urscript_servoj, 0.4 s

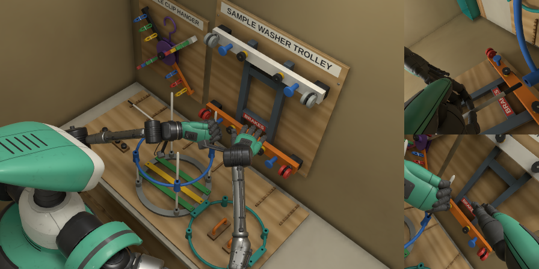R joints 82 60 -50 108 74 -73 21, 546 -206 1162, 18 8 -98, 90 38 20, 29, tips 55 104 75, 27 143 97, 4 153 102, -17 145 98, -40 122 85. L joints 58 18 -51 108 11 -50 -44, 601 -61 1153, 99 6 -15, -7 100 -3, 0, tips 18 -36 107, 20 -53 108, 7 -45 63, -10 -43 56, -22 -42 51. Torso joints 275. Base. Camera -187 -659 2204, 51 43 -75, 69 -73 6
servoj([1.4255, 1.0513, -0.8767, 1.8887, 1.3000, -1.2736, 0.3713]) # right
rq_move(178) # right
set_thumb([0.055, 0.104, 0.075]) # right
set_index([0.027, 0.143, 0.097]) # right
set_middle([0.004, 0.153, 0.102]) # right
set_ring([-0.017, 0.145, 0.098]) # right
set_little([-0.040, 0.122, 0.085]) # right
servoj([1.0133, 0.3127, -0.8820, 1.8829, 0.1983, -0.8761, -0.7682]) # left
rq_move(255) # left
set_thumb([0.018, -0.036, 0.107]) # left
set_index([0.020, -0.053, 0.108]) # left
set_middle([0.007, -0.045, 0.063]) # left
set_ring([-0.010, -0.043, 0.056]) # left
set_little([-0.022, -0.042, 0.051]) # left
set_torso([0.275])
set_base([0.000, 0.000, 0.0000])

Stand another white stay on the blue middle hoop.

rq_move(177) # right
set_middle([0.004, 0.153, 0.103]) # right
set_ring([-0.017, 0.145, 0.097]) # right
set_little([-0.040, 0.123, 0.085]) # right
servoj([0.9919, 0.3188, -0.8918, 1.8846, 0.1638, -0.8507, -0.7677]) # left
set_thumb([0.019, -0.042, 0.104]) # left
set_index([0.020, -0.047, 0.104]) # left
set_middle([0.007, -0.046, 0.063]) # left
set_little([-0.022, -0.042, 0.050]) # left
